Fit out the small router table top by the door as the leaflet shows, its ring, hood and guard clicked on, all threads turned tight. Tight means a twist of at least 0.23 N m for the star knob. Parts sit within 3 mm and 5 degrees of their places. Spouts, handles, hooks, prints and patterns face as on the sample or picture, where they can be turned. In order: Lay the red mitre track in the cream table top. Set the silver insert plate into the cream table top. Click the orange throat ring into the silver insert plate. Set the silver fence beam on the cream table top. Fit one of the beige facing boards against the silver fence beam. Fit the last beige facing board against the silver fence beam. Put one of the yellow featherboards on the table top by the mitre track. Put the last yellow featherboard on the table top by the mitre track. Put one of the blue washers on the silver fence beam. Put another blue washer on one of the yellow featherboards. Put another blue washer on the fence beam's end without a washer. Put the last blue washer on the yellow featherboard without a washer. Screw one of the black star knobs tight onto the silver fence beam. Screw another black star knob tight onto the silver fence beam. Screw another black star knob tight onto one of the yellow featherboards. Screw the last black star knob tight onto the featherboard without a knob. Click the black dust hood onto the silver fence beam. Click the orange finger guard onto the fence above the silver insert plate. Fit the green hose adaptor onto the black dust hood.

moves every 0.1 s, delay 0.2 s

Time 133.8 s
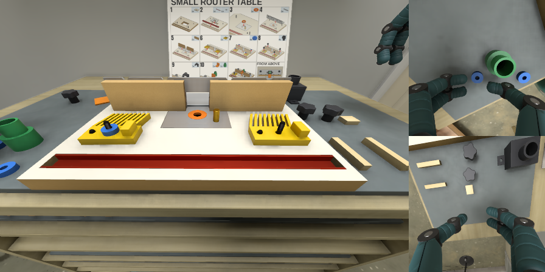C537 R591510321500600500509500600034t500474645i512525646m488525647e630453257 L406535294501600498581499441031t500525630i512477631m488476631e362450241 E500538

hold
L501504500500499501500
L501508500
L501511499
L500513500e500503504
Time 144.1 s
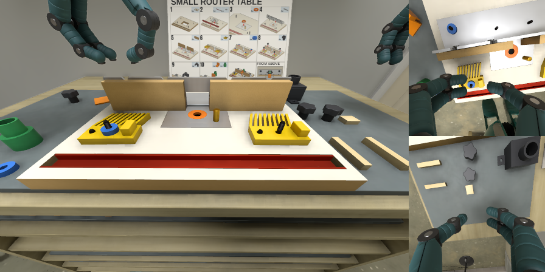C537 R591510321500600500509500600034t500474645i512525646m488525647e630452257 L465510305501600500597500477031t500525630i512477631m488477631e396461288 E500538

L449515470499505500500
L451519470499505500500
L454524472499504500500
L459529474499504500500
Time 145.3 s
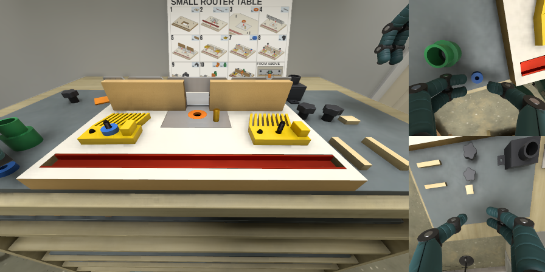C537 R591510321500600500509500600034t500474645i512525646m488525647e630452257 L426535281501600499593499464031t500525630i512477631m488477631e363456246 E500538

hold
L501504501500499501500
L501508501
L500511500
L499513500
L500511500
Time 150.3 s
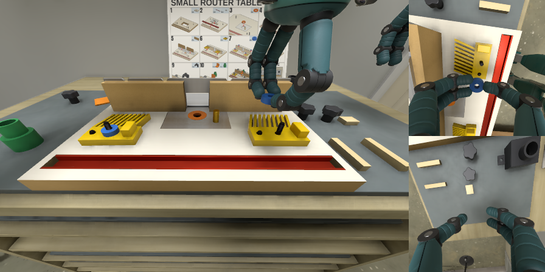C537 R591511321500600500509500600034t500474645i512525646m488525647e630453257 L524521295499600499504499400015t500518630i512486631m488485631e448469300 E500538

L503506499
hold
L500500500
hold
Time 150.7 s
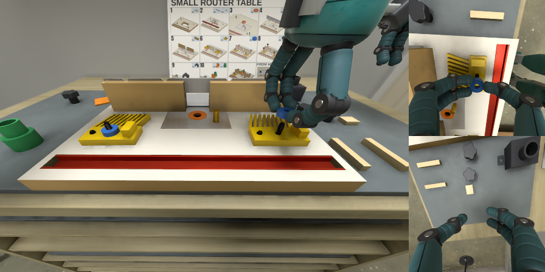C537 R591511321500600500509500600034t500474645i512525646m488525647e630453257 L528525294499600499499499400015t500518630i512486631m488485631e455471299 E500538

hold
L500500500
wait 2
L500504500501501500500
L501507500
L501508499501500500500
L500508500
L500509500
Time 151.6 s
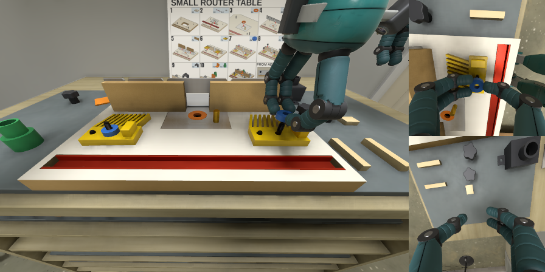C537 R591511321500600500509500600034t500474645i512525646m488525647e630453257 L529527294499600500498500400015t500518630i512486631m488485631e455472299 E500538

L500510500
L500510500
L500508500t500497499i500502499m500504498
L500505500t500499500i500501500m500501500
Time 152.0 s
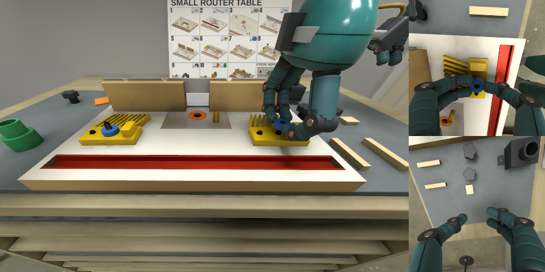C537 R591511321500600500509500600034t500474645i512525646m488525647e630453257 L529531294499600501498501400015t500518630i512486631m488485631e455474299 E500538

Lt500501500i500499500m500499500
Lt500502500i500498500m500498500
Lt500504500i500496500m500496500
Lt500505500i500495500m500495500
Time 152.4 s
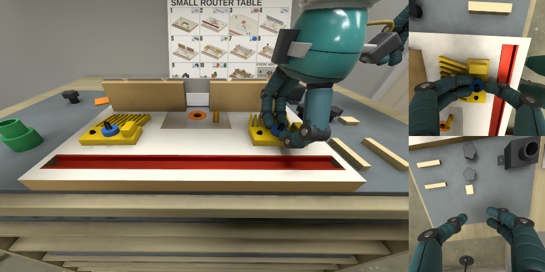C537 R591511321500600500509500600034t500474645i512525646m488525647e630453257 L529533294499600501498501400016t500519630i512486631m488485631e455475298 E500538

Lt500506500i500492500m500493500
Lt500503500
hold
hold
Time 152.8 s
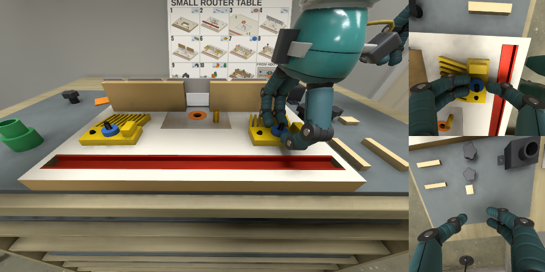C537 R591511321500600500509500600034t500474645i512525646m488525647e630453257 L529533294499600501498501400026t500524630i512481631m488480631e455475298 E500538

hold
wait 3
L500493500
L500484500
L500472499
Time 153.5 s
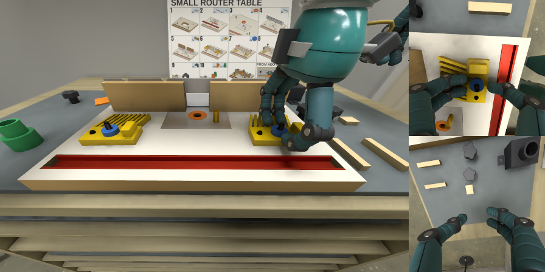C537 R591511321500600500509500600034t500474645i512525646m488525647e630453257 L529533294499600501498501400032t500525630i512477631m488476631e455475298 E500538

L500465499
L500469500
L500480500
L500490500
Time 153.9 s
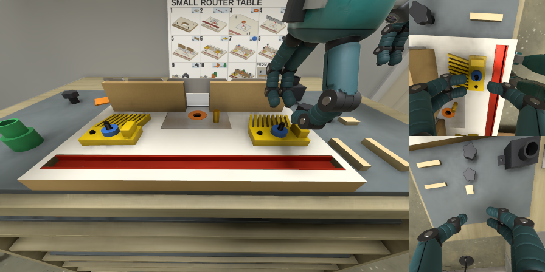C537 R591511321500600500509500600034t500474645i512525646m488525647e630453257 L529522294499600501498501400032t500525630i512477631m488476631e455469299 E500538

hold
hold
hold
Lt500501502i500498502m500498502
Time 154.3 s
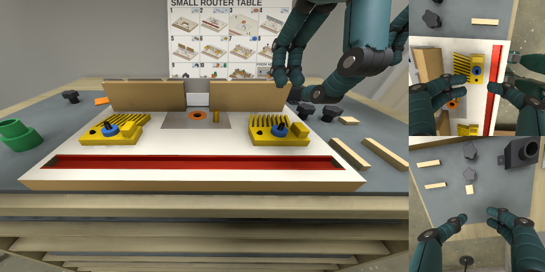C537 R591511321500600500509500600034t500474645i512525646m488525647e630453257 L529517294499600501498501400032t500525630i512477631m488476631e455465300 E500538

Lt500511510i500488510m500488510
Lt500530517i500469517m500469516
Lt500541514i500461514m500461514
Lt500538506i500465507m500466507
Lm500480501
Lt500512498i500487498m500488498
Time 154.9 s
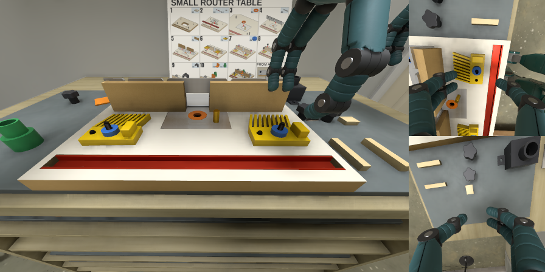C537 R591511321500600500509500600034t500474645i512525646m488525647e630453257 L529517294499600501498501400083t500550646i512450647m488450647e455466300 E500538

Li500494499
Lm500496499
hold
R498498500 L500496500
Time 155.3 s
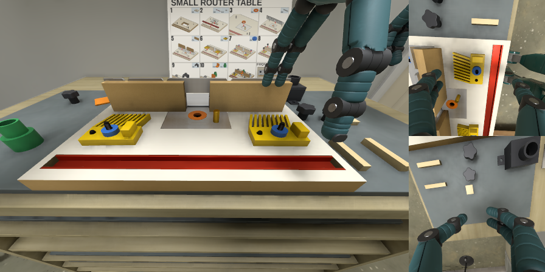C537 R591511321500600500509500600034t500474645i512525646m488525647e630453257 L529517294499600501498501400126t500575645i512428647m488428647e455466299 E500538

R494494500 L500490500
R483495500 L495486502500495500500
R468503500 L488484505500486500500e488485503
R456514500 L479485509500475500500t500491500i500508500m500509500e478480504
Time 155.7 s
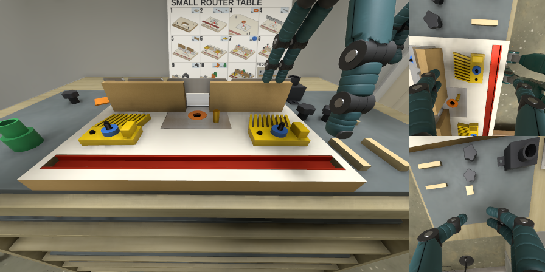C537 R590509321500600500509500600034t500474645i512525646m488525647e629453258 L529515294499600501498501400126t500575645i512426647m488426646e455464300 E500538

R447524501 L469486513500464500500t500487500i500512500m500512500
R448530501 L462489515499455499500t500488500i500511500m500512500
R455531500 L457492517499449499500t500491499i500510499m500511499
R469526500 L456494517499446500500t500493500i500511500m500511500
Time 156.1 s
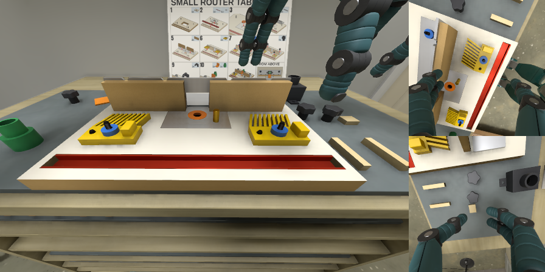C537 R572514321500600500509500600034t500474645i512525646m488525647e624458268 L520508298499600501533501406118t500568646i512433647m488434647e447458301 E500538

R483519500 L456494517500446500500t500494500i500511500m500512500
R493511500 L456496518500446500500t500494500i500512500m500512500
R498505500 L456497518500446500500t500494500i500511500m500512500
R500502500 L455498518500446499500t500493500i500511500m500512500
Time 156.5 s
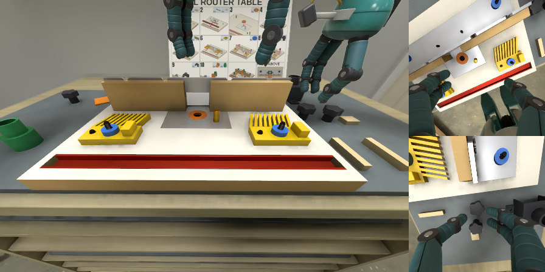C537 R558526321500600500509500600034t500474645i512525646m488525647e617466276 L501505305500600500590500457094t500558646i512446647m488447647e428457300 E500538

L455499517500446499500t500492500i500512500m500512500
R500500500 L455501517499446500500t500491500i500512500m500512500
L456501518499446500500t500491500i500512500m500512500
L456501518500446500500t500491500i500512500m500511500e469494483
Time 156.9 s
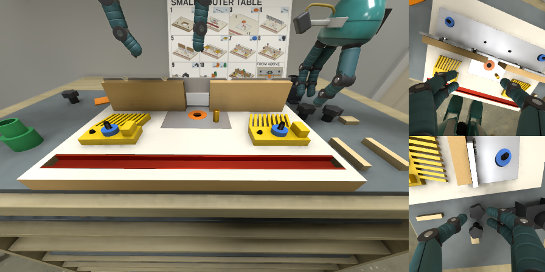C537 R557527321500600500509500600034t500474645i512525646m488525647e617467276 L481504313501600500593499536074t500550646i512459647m488460647e409456295 E500538

Re500496501 L456502518500446501500t500491500i500505500m500505500e471493482
L456503518500446500500t500488500i500506500m500505500
L455504518500446500500t500488500m500502500
L455506517500446500500t500498500i500502500
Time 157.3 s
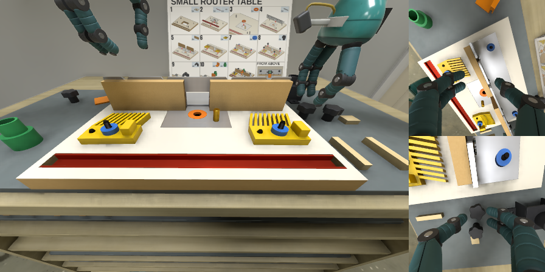C537 R557527321500600500509500600034t500474645i512525646m488525647e617466276 L462504320501600500537500593051t500540646i512472647m488473647e395454288 E500538

L456506517500446500500t500497499i500505499m500504499
L456507518500446500500t500496500i500501500m500501500
L456509518499446501500t500496499i500502499m500502499
L456511517499446501500t500494499i500504499m500503499
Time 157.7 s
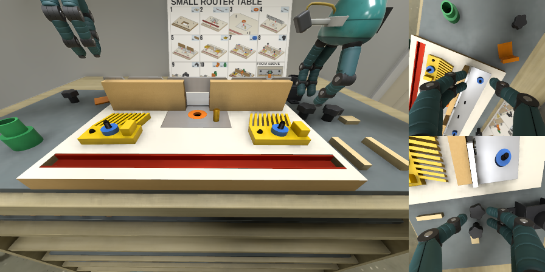C537 R557527321500600500509500600034t500474645i512525646m488525647e617465276 L443507328501600501458500591040t500532646i512474647m488475647e386454280 E500538

L456513518500446500500t500498500i500499500m500499500e491500490
L456516518500447500500t500498500i500501500m500501500e493501492
L458520517500449500500t500500501i500497501m500498501
L463525514500456500500m500498501
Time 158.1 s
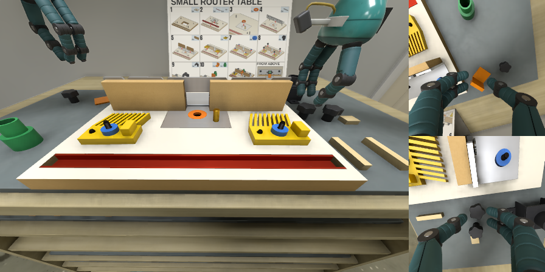C537 R557527321500600500509500600034t500474645i512525646m488525647e617465276 L423511336500600499405500531032t500526645i512478646m488477646e381454275 E500538

L472526511500466501500
L482524507500477501500i500499500
L492518504500489500500
L497511501500496500500
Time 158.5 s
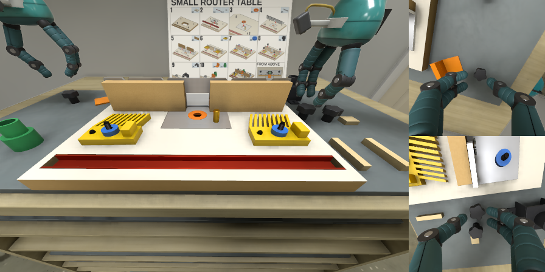C537 R557527321500600500509500600034t500474645i512525646m488525647e617466276 L407522342500600498406499467034t500526646i512475647m488476647e380458274 E500538

L500505501
L500502500
hold
hold
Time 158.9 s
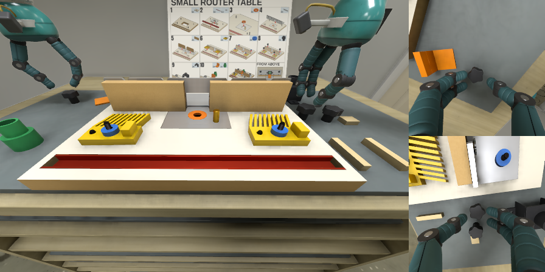C537 R557527321500600500509500600034t500474645i512525646m488525647e617466276 L405527343500600498410499456034t500526646i512475647m488475647e380461274 E500538

hold
R500507499 L500507500501500500500
R500514499500500499500 L501514501
R500515499 L501516501
R500512500 L500512501
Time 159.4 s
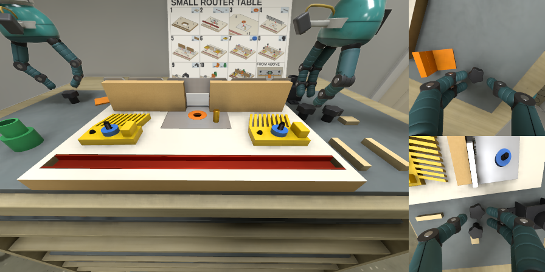C537 R557528321500600500509500600034t500474645i512525646m488525647e617466276 L405528343499600499410499456034t500526646i512475647m488475647e380461274 E500538

R500507500 L500507500500500501500
hold
L500500500
Rt500503500i500497500m500496500 Lt500496500i500504500m500505500
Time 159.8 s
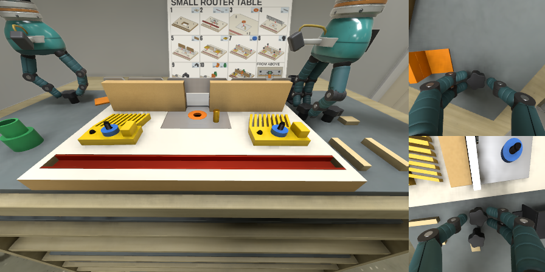C537 R557533320501600500509500600034t500474645i512525646m488525647e616469276 L405534343499600499410499456034t500526646i512475647m488475647e380463274 E500538

Rt500504500i500496500m500495500 Lt500495500i500505500
Ri500496500m500495500 Lt500495500i500505500m500506500
Rt500504500i500496500m500495500 Lt500495500i500505500m500506500
Rt500504500i500496500m500495500 Lt500499500i500501500m500506500
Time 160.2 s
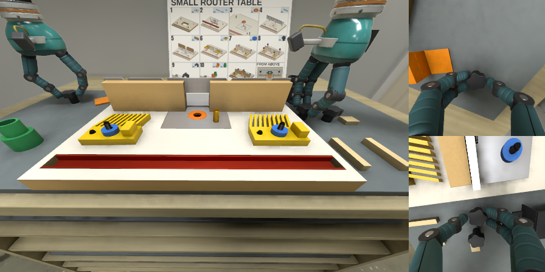C537 R557533321501600500509500600030t500476645i512523646m488523647e616469276 L405534343499600499410498456029t500524646i512477647m488478647e380463275 E500538

Rt500499500i500496500m500500499 Lt500494498i500504498m500504498
Rt500504499i500497499m500496499 Lt500484494i500512496m500511496
Rt500514495i500490497m500489496 Lt500475488i500518493m500517492
Rt500524490i500484494m500482494 Lt500473487i500520492m500520491
